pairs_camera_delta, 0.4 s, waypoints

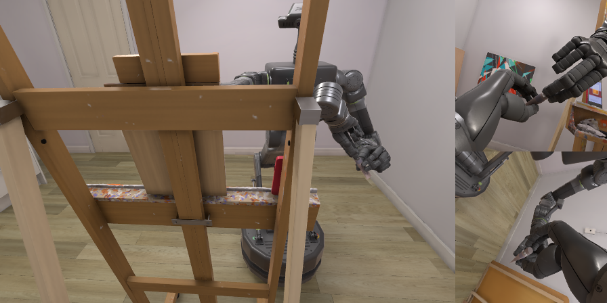R 386 8 687, 56 83 5, 33 -28 90, 26, tips 15 27 124, 24 67 125, 6 68 125, -10 41 63, -22 40 57. L 417 46 692, -72 50 -48, -41 26 88, 6, tips 14 -36 124, 24 -57 125, 7 -57 126, -10 -43 56, -22 -42 50. Camera 1341, -3 -90 -44

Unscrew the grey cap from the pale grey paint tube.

R: position x=+1 y=-1 z=+2 rotation rx=+27.5 ry=+44.3 rz=+3.0 grip=+1 thumb thumb_x=+0 thumb_y=-1 thumb_z=+0 index index_x=+0 index_y=+0 index_z=+0 middle middle_x=+0 middle_y=+0 middle_z=+0 ring ring_x=+0 ring_y=+0 ring_z=+3 little little_x=+1 little_y=+0 little_z=+1 | L: position x=-2 y=+0 z=+0 rotation rx=+0.0 ry=+0.1 rz=-0.1 grip=-6 thumb thumb_x=+2 thumb_y=-20 thumb_z=-8 index index_x=-2 index_y=+10 index_z=-3 middle middle_x=-1 middle_y=+11 middle_z=-6 ring ring_x=+0 ring_y=+0 ring_z=+0 little little_x=+0 little_y=+0 little_z=+0
